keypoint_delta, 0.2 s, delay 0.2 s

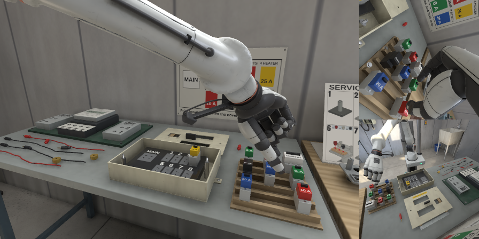R 234 239 444, 52 84 -16, 33 -3 94, 33, tips 21 28 177, 22 105 178, 9 62 105, -14 57 94, -30 55 84. Base. Camera 1189, 0 30 95, 100 1 0

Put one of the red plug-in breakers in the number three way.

R548517458504498503501499495t499500500i500500500m500500500r500501500l500500500 B500500500
